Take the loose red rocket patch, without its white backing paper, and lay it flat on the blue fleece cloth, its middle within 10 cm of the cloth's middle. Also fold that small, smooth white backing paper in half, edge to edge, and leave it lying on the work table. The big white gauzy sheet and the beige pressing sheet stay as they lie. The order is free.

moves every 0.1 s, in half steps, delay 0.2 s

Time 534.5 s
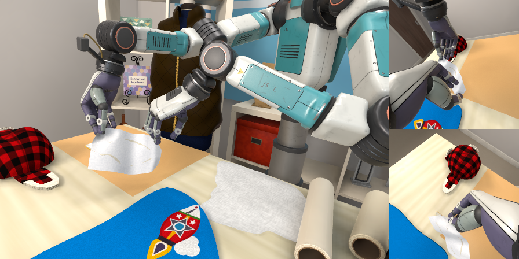C519 R450548375532581451424553539000t515544622i521553620m503549624r487548620l472550606e513491447 L487551381496597525599500514022t515471622i521434623m504434623r488434619l473431608e585527336

R500470500e511450485 L500472500e505466507
R500482500e508464488 L500482500e502476506
Re502486495 Le502492504
L503500501
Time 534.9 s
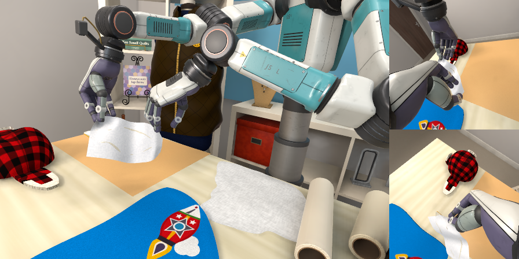C519 R450542375531581451424553539000t515544622i521553620m503549624r487548620l472550606e515481444 L487544381496597525599501514022t515471622i521434623m504434623r488434619l473431608e586520337

R500498500
hold
hold
hold
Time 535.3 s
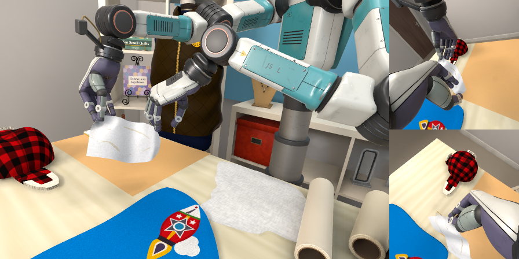C519 R450542375531581451424553539000t515544622i521553620m503549624r487548620l472550606e515481444 L488545381496597525599500514022t515471622i521434623m504434623r488434619l473431608e586520337

hold
L500498500
hold
hold
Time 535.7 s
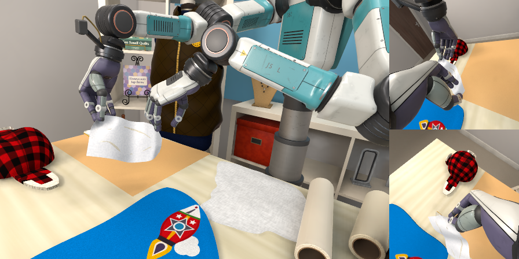C519 R450542375531581451424553539000t515544622i521553620m503549624r487548620l472550606e515481444 L487545381496597525599501514022t515471622i521434623m504434623r488434619l473431608e586520337

hold
R506496500494494507500 L502490484504498498500
R514494498490488513500e492574559 L503482466506494500500
R520496501490484517500e491566567 L502478458508492499500
R521492498488482518500e491550562 L500476457510492498500
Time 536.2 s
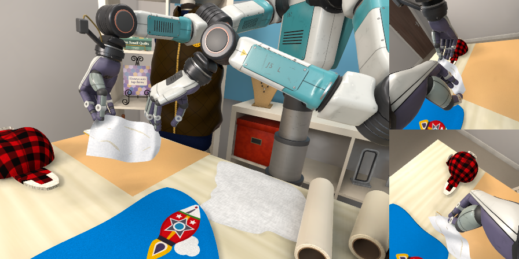C519 R450541375531581450422552536000t515544622i521553620m503549624r487548620l472550606e515485447 L488544380496596527599500514022t515471622i521434623m504434623r488434619l473431608e586519336

R523494497488480518500e492540559 L496478458511492500500
R521494498488480518500e492530555 L494478459509492501500
R522492500488482518500e492522553 L492476460508494499500
R521492498488482518500e491514551 L486472460506494500500
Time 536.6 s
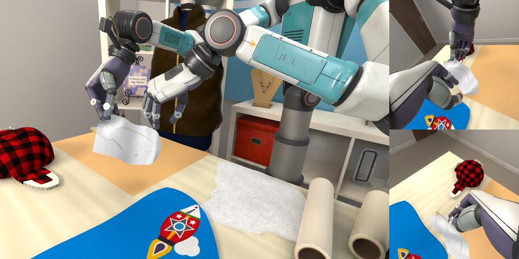C519 R455540374526581447411541519000t515545622i521552620m503549624r487548620l472550606e513499464 L487539370495594534598498521022t515471622i521434623m504434623r488434619l473431608e590515332

R519494499488482518500e488508550 L477470460506494500500
R521494498488482518500e489506548 L471470462506494500500
R521492498488480518500e495508541 L467470462507494501500
R521492498488480518500e502514536 L468472463507494501500
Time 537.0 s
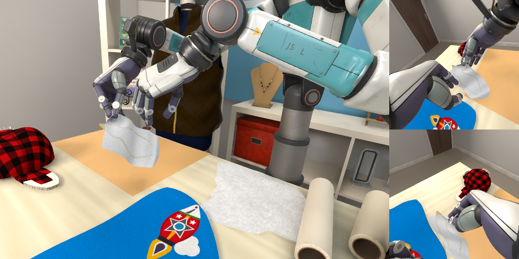C519 R459539374522579443405529504000t515545622i521552620m503549624r487548620l472550606e510501475 L483533361493592539597496525022t515471622i521434623m504434623r488434619l473431608e587511329

R519494499488482518500 L469478472506494500500
R519494499488482518500 L473486481506494500500
R519492499488482518500 L480492493504496500500
R521494498488482518500 L486500502
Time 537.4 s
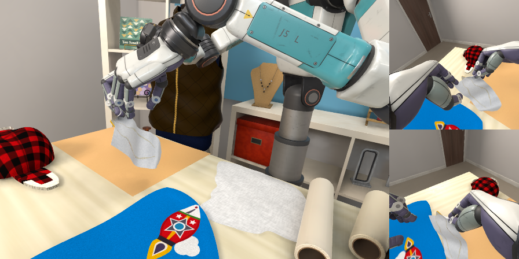C519 R463538373520577439402515488000t514545622i521552620m503550624r487548620l472550606e511504482 L476527354492590543595495529022t515471622i521434623m504434623r488434619l473431608e581510329

R521494498489480520500 L487506510
R519494499489480520500 L487510516500500500500
R513496499492488512500 L493508514
hold
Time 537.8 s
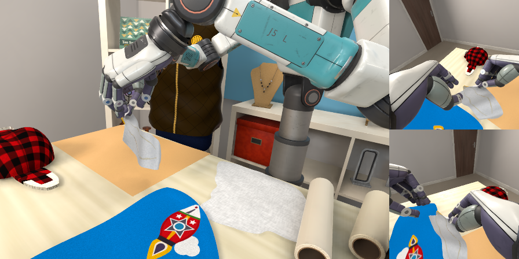C519 R467536372518574435404499473000t514545622i521552620m503550624r487548620l472550606e513508488 L472528354491589545595494531022t515471622i521434623m504434623r488434619l473431608e578511331

hold
R500498500
L500498500
hold
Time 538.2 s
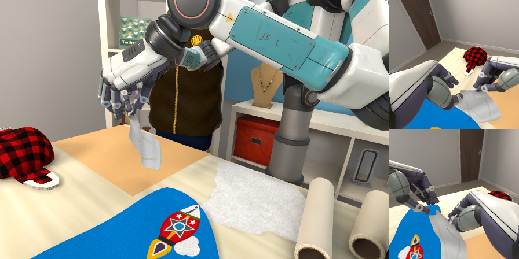C519 R469536372518573434405496470000t514545622i521552620m503550624r487548620l472550606e513508488 L472529356491589545595494530022t515471622i521434623m504434623r488434619l473431608e577511331

hold
L502498499
R500498500
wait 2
L493510505498508486500t500499500i500501500m500501501r500501500l500501500
L487520512495514472500
L484522513495518466500m500501500
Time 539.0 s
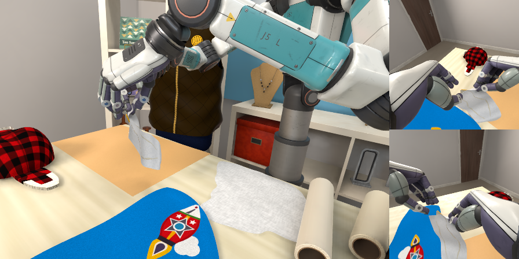C519 R469536372518573434405496470000t514545622i521552620m503550624r487548620l472550606e513508488 L472529356493589545595493530022t515471622i521434623m504434623r488434619l473431608e575510331

L489520511495516467500t500498500i500503500m500502500r500501500l500498500
R503498501 L497516508497510482500t500496499i500504499m500502499r500502500l500501500
L500514506t501491497i500506499m500503499l500503500
L505512507t500498500i500501500m500501500l500499500
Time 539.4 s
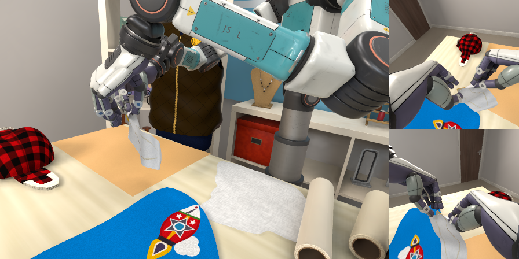C519 R468536372518573434405496470000t514545622i521552620m503550624r487548620l472550606e513508488 L470534358519589541594471519019t515470622i521436623m504436623r488435619l473431608e563507334

L504508505t500494498i500502499m500502499l500501500
L503504503t501490497i500505499m500503499l500502500
Lt499503501i500498500m500500501
Lt499506502m500499501
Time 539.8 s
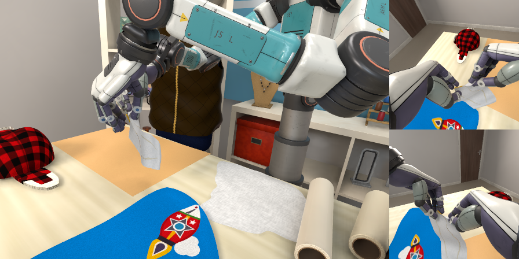C519 R469536372518573434405496470000t514545622i521552620m503550624r487548620l472550606e513508489 L470536359520589541594471518009t516464621i521440622m504438622r488437619l473432608e563508334

hold
hold
Lt500499501i500502500m500502500r500501500l500505500
Lt500495500i500505499m500505500r500505500l500509499
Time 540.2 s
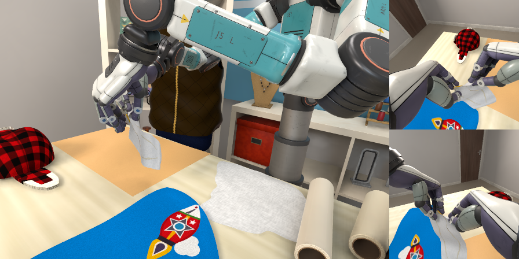C519 R469536372518573434405496470000t514545622i521552620m503550624r487548620l472550606e513508489 L471536359520589541594471518014t515467622i521438623m504438623r488437619l473435608e563508334

Lm500505500
Lt500494500i500505499m500505500r500505500l500506499
Lt500496500i500505499m500505500r500505500
Lt500496500m500505500r500505500l500501500
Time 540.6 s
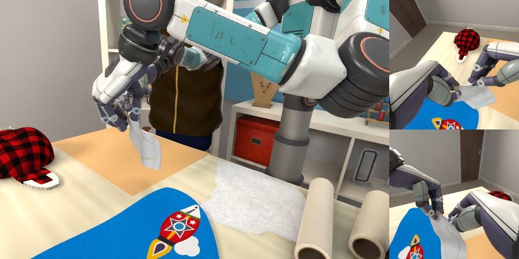C519 R469536372518573434405496470000t514545622i521552620m503550624r487548620l472550606e513508488 L471536359520589541594471518004t515462622i521443622m504443623r488441619l473444607e563508334

Lt500495500i500504499m500506500r500505500
Lt500495500i500505499m500506500r500505500
Lt500494499m500506499r500505500l500501500
Li500505499r500505500
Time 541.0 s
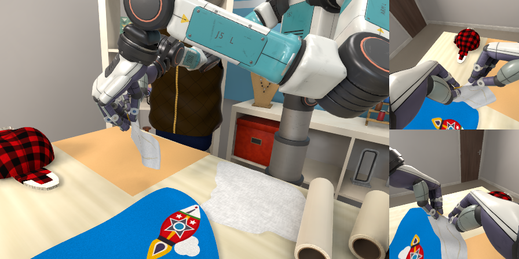C519 R469536372518573434405496470000t514545622i521552620m503550624r487548620l472550606e513508489 L471536359520589541594471518000t515460623i521446621m504448624r488447619l473445607e563508334

Lt501495498i500501500m501503499l500502500
Lt503479490i499509496m501507496l500505499
Lt505464479i498517492m502512493
Lt508455468i497524488m502516491
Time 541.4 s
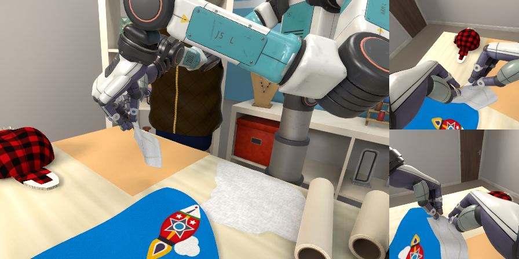C519 R469536372518573434405496470000t514546622i521552620m503550624r487548620l472550606e513508489 L471536359520589541594471518000t515459623i522447621m504449624r488452620l472447607e563508334

hold
Lm502510494
hold
Lm501508495
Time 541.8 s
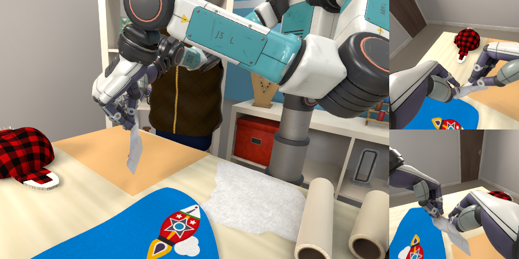C519 R469536372518573434405496470000t514546622i521552620m503550624r487548620l472550606e513508489 L471536359520589541594471518000t515455622i522445621m504457620r488452619l473450606e563508334

Lt507460470
hold
hold
hold
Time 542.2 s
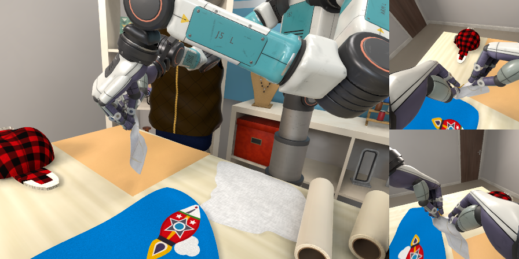C519 R469536372518573434405496470000t514546622i521552620m503550624r487548620l472550606e513508489 L471536359520589541594471518000t515455622i522445621m505457620r488452619l473450606e563508334

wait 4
R507498501498500505500 L495498498500496500500
R514498503497502510500 L490498496500492500500
R518500506498504512500 L487500495500492500500
R518498506498504512500 L487500495501492502500
R517498504497504510500 L486498493501492502500
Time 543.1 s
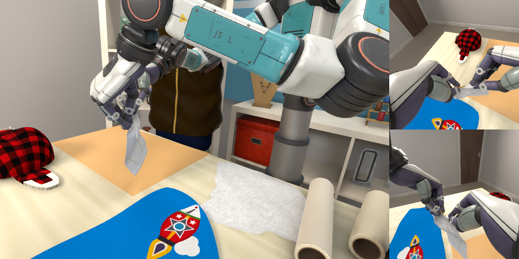C519 R470535373514573433405491471000t514546622i521553621m503550624r487548620l472550606e515511490 L469536359518589541593471522000t516455622i522445621m505457620r488452619l473450606e562508335

R517498504497504510500 L490498496500492500500
R512500504 L493500499500494500500
R503500503499502503500e500502504
R500500500
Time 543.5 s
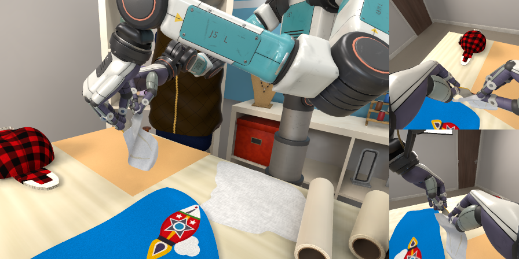C519 R473535373506573432405483474000t514546622i521553620m503550624r487548620l472550606e519515491 L466536357516589543592471527000t516455622i522445621m505457620r488452620l473450606e561508335

hold
hold
L502498499
hold
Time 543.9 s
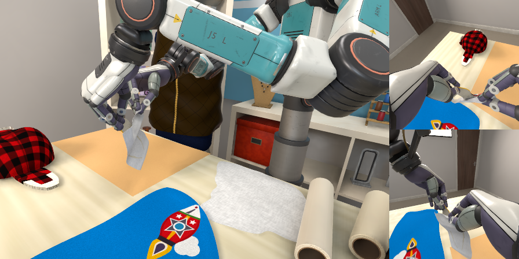C519 R473535373505573431405483475000t514546622i521553620m503550624r487548620l472550606e518515491 L466536357515589543592471527000t516455622i522445621m505457620r488452620l473450606e561508336

R501500502
Li496527487
hold
Lm501508495
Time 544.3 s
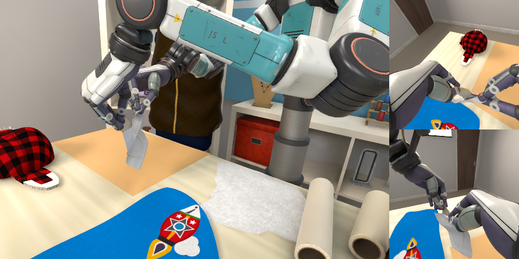C519 R473535374505573431405483474000t514546622i521553620m503550624r487548620l472550606e518515491 L466536357515589543592471527000t516455622i522445621m505457620r488452620l473450606e561508335

hold
hold
R516498507500502504500 L496496484503494501500
R529496512497504508500 L490494470503486501500
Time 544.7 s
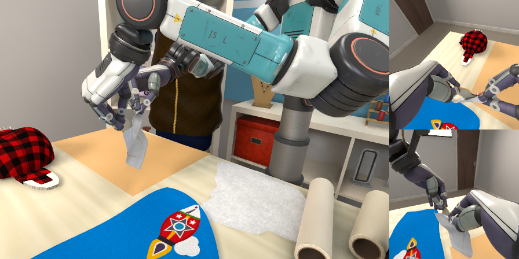C519 R473535374505573431405483474000t514546622i521553620m503550624r487548620l472550606e518515491 L466536357515589543592471527000t516455622i522445621m504457620r488452620l473450606e561508335

R534496514497504510500 L489494463503484501500
R532496515497504510500 L491494463501484502500
R529496514497504510500 L491494463501484502500
R529496512498504512500 L493494462501484502500
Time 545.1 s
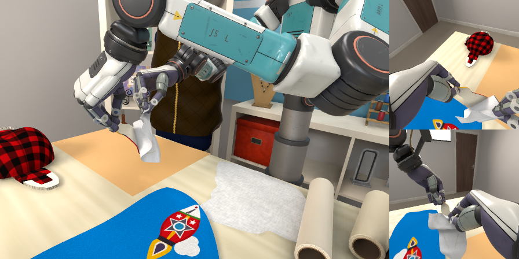C519 R479535376499572430405477477000t514546622i521553620m503550624r487548620l472550606e524521495 L464535351510588546589471535000t515455622i522445621m504457620r488452620l473450606e561507335

R529496512497504510500 L497494460503484501500
R528498515497504510500 L499494460503484501500
R525498514497504510500e523514514 L500494459501488502500
R524496512 L501494461501492502500
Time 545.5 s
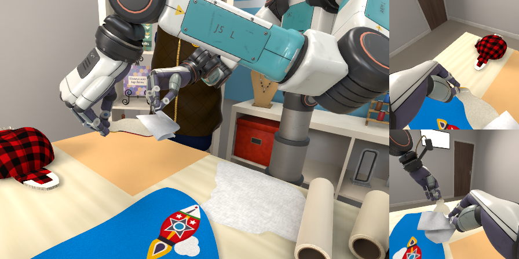C519 R484534379493570429407470480000t514546622i521553620m503550624r487548620l472550606e528525497 L462534344505588548585472544000t515455622i522445621m504457620r488452620l473450606e561506334

R524496512498502505500 L502492458500494500500
R522498512498502505500 L502492456500494500500
R521496513500502504500 L504492457501494502500
R521496513500502504500 L504494457501494502500
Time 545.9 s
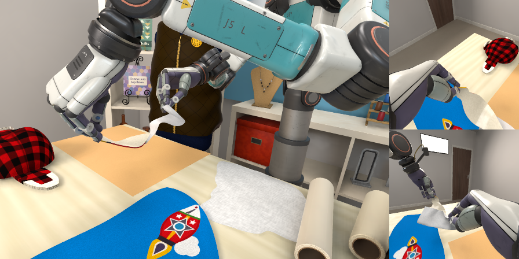C519 R489534382487569428408465483000t514546622i521552620m503550624r487548620l472550606e533528500 L462533334500587549582472550000t515455622i522445621m504457620r488452620l473450606e562504332

R522498511499502507500 L503494455500494500500
R520498511499502507500 L503492454500494500500
R520496511498502505500 L504490453500494500500
R518496512498502505500 L506492452500492500500
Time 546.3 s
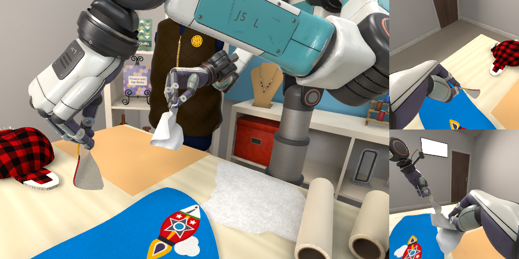C519 R493533384483568428409461485000t514546622i521552620m503550624r487548620l472550606e538530502 L463532325498587549580472554000t515455622i522445621m504457620r488452620l473450606e563502330

R518498512498502505500 L506492452501492502500
R515498511500502504500e510506509 L506492456501494502500
Re502502506 L504494472
R503498501 L503498490
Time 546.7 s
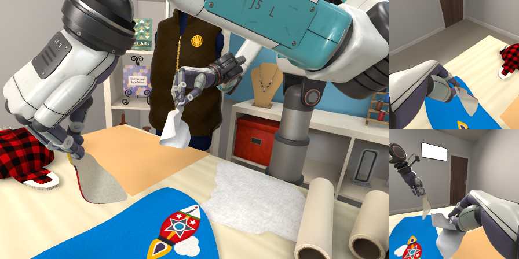C519 R497532387479566428410457487000t514546622i521552620m503550624r487548620l472550606e542532504 L464530314495587549577472558000t515455622i522445621m505458620r488452620l473450606e563499328

hold
hold
hold
hold
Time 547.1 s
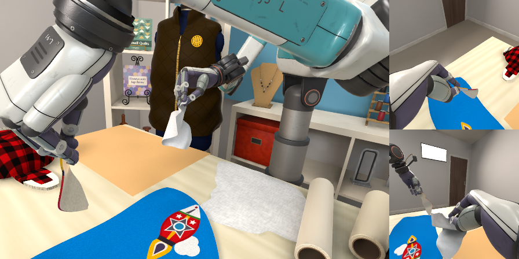C519 R498532388478566428411457487000t514546622i521552620m503550624r487548620l472550606e542533505 L465530310494587550576472559000t515454622i522445621m505458620r488452620l473450606e563498328

hold
hold
hold
hold
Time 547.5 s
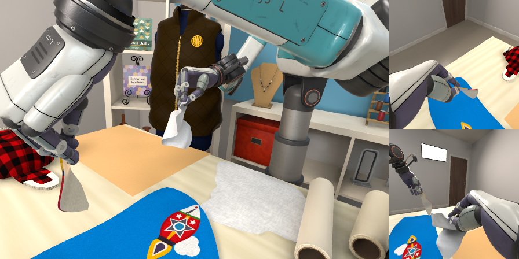C519 R498532388479566428411457487000t514546622i521552620m503550624r487548620l472550606e542533505 L465530310494587549576472559000t515454622i522445621m505458620r488452620l473450606e563498328

hold
hold
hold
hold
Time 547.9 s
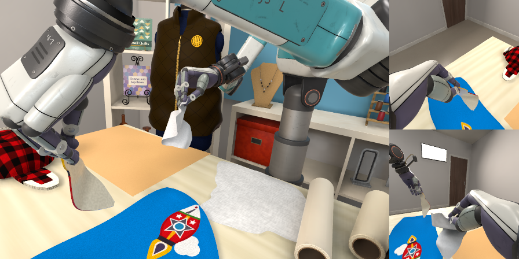C519 R498532388479566428411457487000t514546622i521552620m503550624r487548620l472550606e542533505 L465530310494587549576472559000t515454622i522445621m505458620r488452620l473450606e563498328

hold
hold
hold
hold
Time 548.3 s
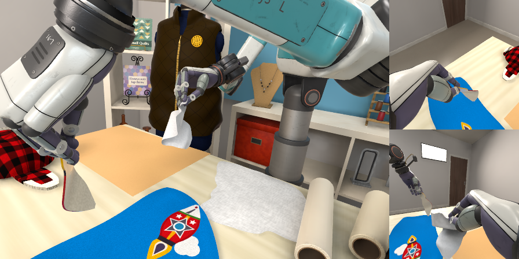C519 R498532388479566428411457487000t514546622i521552620m503550624r487548620l472550606e542533505 L465530310494587549576472559000t515454622i522445621m505458620r488452620l473450606e563498328

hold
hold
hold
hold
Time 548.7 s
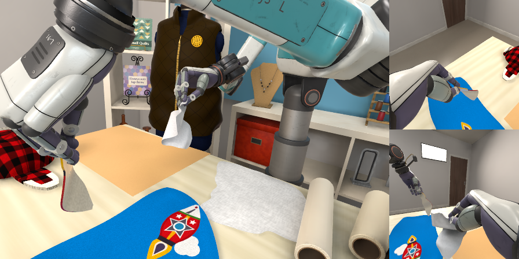C519 R498532388479566428411457487000t514546622i521552620m503550624r487548620l472550606e542533505 L465530310494587549576472559000t515454622i522445621m505458620r488452620l473450606e563498328

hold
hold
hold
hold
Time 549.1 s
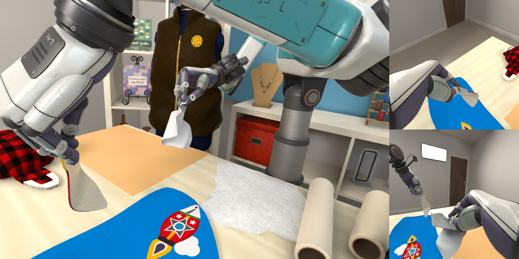C519 R498532388479566428411457487000t514546622i521552620m503550624r487548620l472550606e542533505 L465530310494587549576472559000t515454622i522445621m505458620r488452620l473450606e563498328

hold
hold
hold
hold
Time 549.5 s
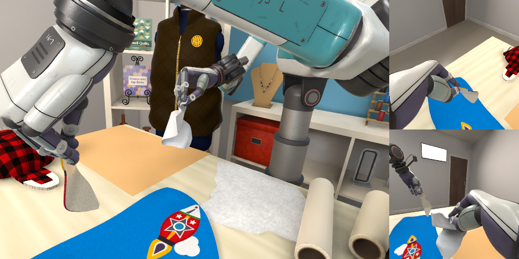C519 R498532388479566428411457487000t514546622i521552620m503550624r487548620l472550606e542533505 L465530310494587549576472559000t515454622i522445621m505458620r488452620l473450606e563498328

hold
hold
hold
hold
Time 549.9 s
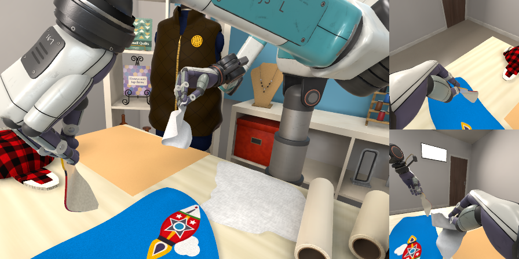C519 R498532388479566428411457487000t514546622i521552620m503550624r487548620l472550606e542533505 L465530310494587549576472559000t515454622i522445621m505458620r488452620l473450606e563498328

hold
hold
L498500496498500501500
L487500473487502505500
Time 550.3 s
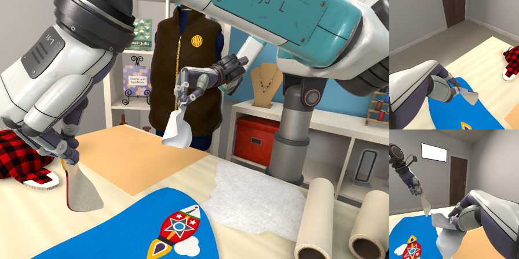C519 R498532388479566428411457487000t514546622i521552620m503550624r487548620l472550606e542533505 L465530310494587549576472559000t515454622i522445621m505458620r488452620l473450606e563498328

L476500452476506510500
L475502450473508513500
L483508457473508513500
L489512468473506513500
